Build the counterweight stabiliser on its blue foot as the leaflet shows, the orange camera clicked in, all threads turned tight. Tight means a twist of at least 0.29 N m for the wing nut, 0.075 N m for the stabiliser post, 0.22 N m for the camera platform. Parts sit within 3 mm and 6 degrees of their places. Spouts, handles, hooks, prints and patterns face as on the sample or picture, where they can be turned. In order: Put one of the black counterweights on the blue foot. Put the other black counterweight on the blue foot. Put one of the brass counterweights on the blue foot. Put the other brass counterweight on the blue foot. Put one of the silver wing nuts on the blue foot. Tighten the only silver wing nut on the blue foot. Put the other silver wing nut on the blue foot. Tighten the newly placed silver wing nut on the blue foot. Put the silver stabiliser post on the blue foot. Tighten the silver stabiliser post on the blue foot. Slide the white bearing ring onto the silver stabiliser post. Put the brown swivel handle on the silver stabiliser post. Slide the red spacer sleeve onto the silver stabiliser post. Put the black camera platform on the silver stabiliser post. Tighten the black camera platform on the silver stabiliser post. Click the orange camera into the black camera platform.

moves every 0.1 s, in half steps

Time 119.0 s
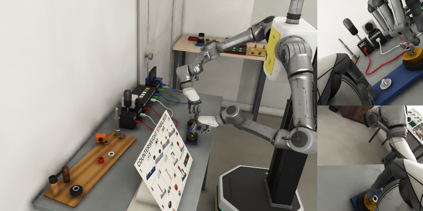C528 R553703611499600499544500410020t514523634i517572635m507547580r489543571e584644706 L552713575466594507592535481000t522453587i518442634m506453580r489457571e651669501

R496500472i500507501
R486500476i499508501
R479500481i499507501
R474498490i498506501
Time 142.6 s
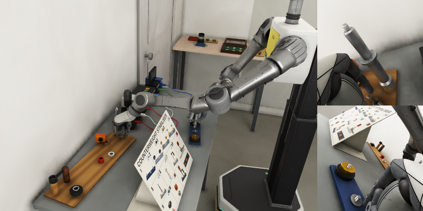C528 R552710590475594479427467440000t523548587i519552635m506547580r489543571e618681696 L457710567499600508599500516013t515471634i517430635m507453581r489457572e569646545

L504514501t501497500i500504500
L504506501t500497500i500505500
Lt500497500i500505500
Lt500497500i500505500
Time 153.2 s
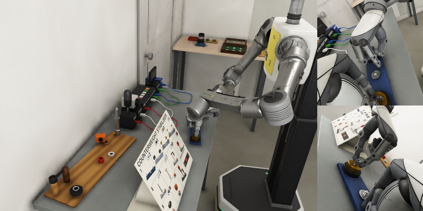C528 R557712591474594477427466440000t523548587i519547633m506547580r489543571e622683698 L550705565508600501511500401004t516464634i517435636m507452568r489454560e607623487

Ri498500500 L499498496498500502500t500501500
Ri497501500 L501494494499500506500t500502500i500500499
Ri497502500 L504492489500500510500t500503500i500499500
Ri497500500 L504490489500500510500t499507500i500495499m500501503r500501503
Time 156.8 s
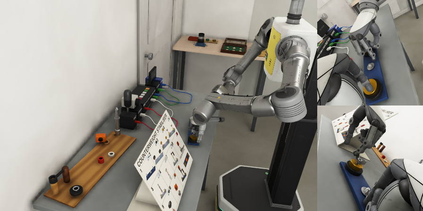C528 R557713591474594477428465440000t523548587i518555635m506547580r489543571e623684698 L551703554500600500511500401021t514476634i517425635m507453580r489456571e614616482

Li499501500e490496504
Li499500500
hold
Li499499500
L498498502
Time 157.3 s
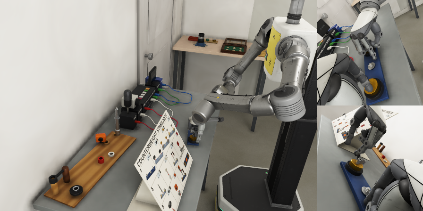C528 R557713591474594477428465440000t523548587i518557636m506547580r489543571e623684698 L550703553500600500511500401021t514476634i516425635m507453580r489456571e613616482

Ri496502499 L491498506i499498500
Ri496501499 L482500513i499497500
L479500520
L484500527i499494501
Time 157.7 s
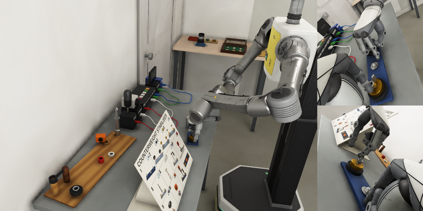C528 R557713591474594477428465440000t523548587i518557636m506547580r489543571e623684698 L547703556500600500511500401020t514476634i516427635m507453580r489456571e611618483

Ri497500499 L495500531i499493501
Ri497499499 L505500532i499491501
L515500530i498486502
L523500529i498481503
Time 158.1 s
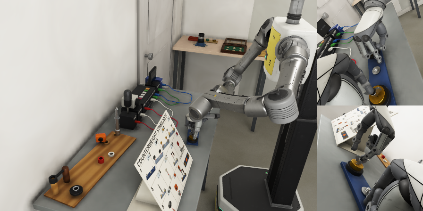C528 R556713591474594477428465441000t523548587i518556636m506547580r489543571e623684698 L548703561500600499511499401018t514476634i517430634m507453580r489456571e610619485

Ri497499499 L527502518i498482502
L532504509i499488501
L528500496i501503500
L524500486i501507500
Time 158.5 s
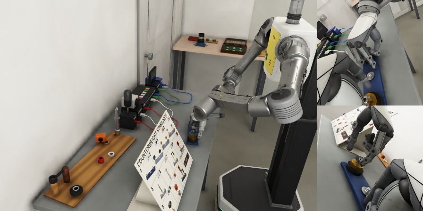C528 R557713591474594477428465441000t523548587i518556636m506547580r489543571e623684698 L553703562500600500511500401025t514476634i516416636m507453580r489456571e612618483

Ri498498498 L517500481i501507500
L511500478
Ri498497498 L504500475
L496500474
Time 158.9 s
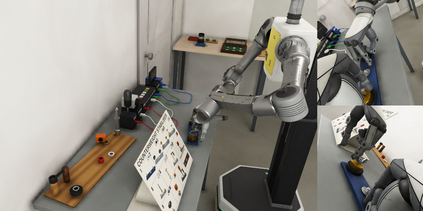C528 R557713591474594477428465441000t523548587i518556636m506547580r489543571e623684698 L555703557500600500511500401023t514477634i516421636m507453580r489456571e615615481

L486500478
L479498483
Ri498496498 L472498492
L470498501i499499499
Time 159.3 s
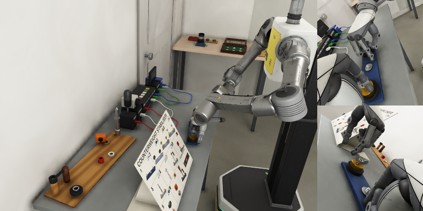C528 R556713591473594477428465441000t523548587i518556636m506547580r489543571e623684698 L551703553500600500510500401020t514477634i518427635m507453580r489456571e615615482

L469500511i498496500
L473500521i497492500
Ri499496498 L480500528i497487502
L491500532i497487501
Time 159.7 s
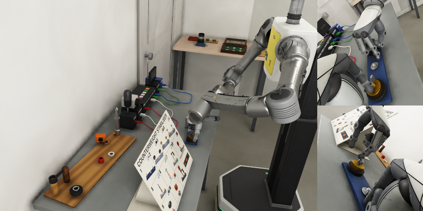C528 R556713591474594477428465441000t523548587i518555635m506547580r489543571e623684698 L547703557500600500511500401020t514476634i516427634m507453580r489456571e611619484

L501498530i498489501
L509498533i498486502
L519498531i498482503
L527502526i497479503
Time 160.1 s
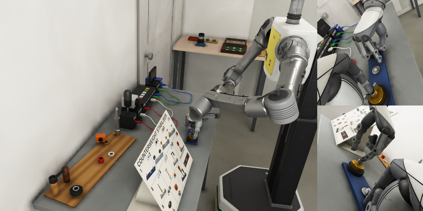C528 R556713591474594477428465441000t523548587i518553635m506547580r489543571e623684698 L548703561499600499511499401019t514476634i516429634m507453580r489456571e610620485

L533504515i499483502
L538504508i499481502
Ri498500499 L527502494i501498500
Ri498500499 L522500484i501508500
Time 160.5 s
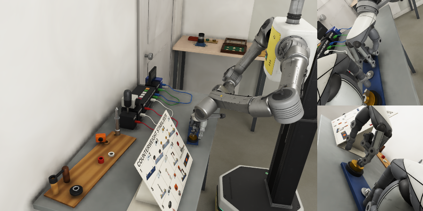C528 R557713591474594477428465441000t523548587i518553635m506547580r489543571e623684698 L554703561500600500511500401027t514476634i516413636m507453580r489456571e613619483

L513500478i501510499
Ri498501499 L506500475
L496500474i500503500
Ri497501500 L489500480
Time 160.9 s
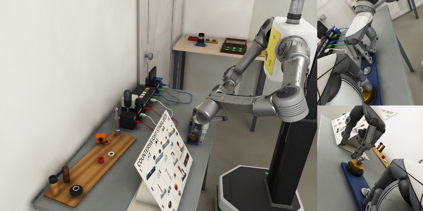C528 R557713591474594477428465440000t523548587i518553635m506547580r489543571e623684698 L555703556500600500511500401023t514476634i516421635m507453580r489456571e615616481

Ri497502500 L492500489
hold
L500498500
Ri497502500
L498500500
Ri497502500 L496500499
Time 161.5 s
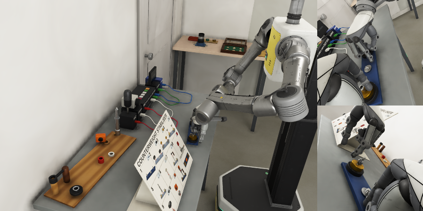C528 R557713591474594477428465440000t523548587i518554635m506547580r489543571e623684698 L554703555500600500511500401023t514476634i516421636m507453580r489456571e615615481

Ri497503500 L491500497
L489500496
L489500498
L490500500
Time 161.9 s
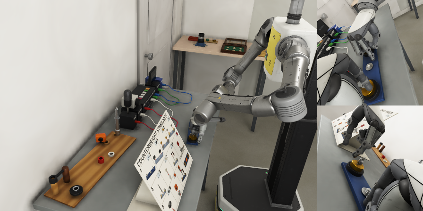C528 R557713591474594477428465440000t523548587i518554635m506547580r489543571e623684698 L552704554500600500511500401023t514476634i516421636m507453580r489456571e615616482

L488500500
L488500502e490500504
L488498504
L491498506
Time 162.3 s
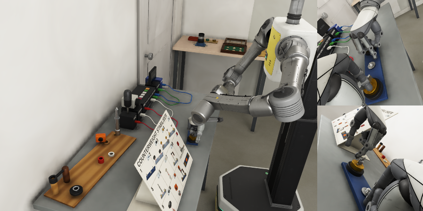C528 R557713591474594477428465440000t523548587i518555635m506547580r489543571e623684698 L550704554500600500511500401023t514476634i516421636m507453580r489456571e613616483

Ri497502500 L491500508
L491500509
L491500509
L494500511
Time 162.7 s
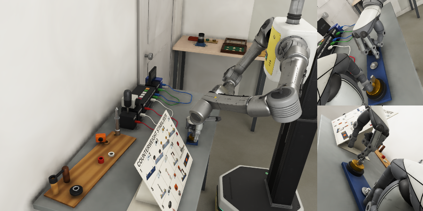C528 R557713591474594477428465440000t523548587i518555635m506547580r489543571e623684698 L547704556500600500511500401021t514476634i517425635m507453580r489456571e611618484

L496500513i499497500
L496500515i499495500
L498500514i499492501
L500500500i498489501
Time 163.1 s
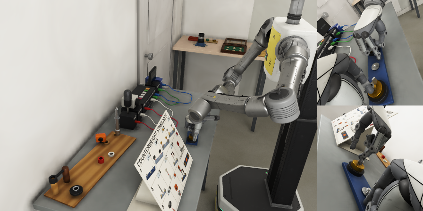C528 R557713591474594477428465440000t523548587i518555635m506547580r489543571e623684698 L547704557500600500511500401018t514476634i517430634m507453580r489456571e610619484

L499500496i498487502
Li498486502
Li498487501
Ri498500499 Li498487501
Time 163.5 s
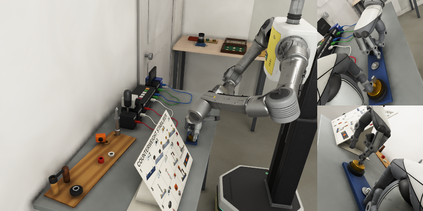C528 R557713591474594477428465441000t523548587i518556636m506547580r489543571e623684698 L547703556500600500511500401020t514476634i517426635m507453580r489456571e610619484

Li498487501
Li498486501
L501500504
L500496502i498485502
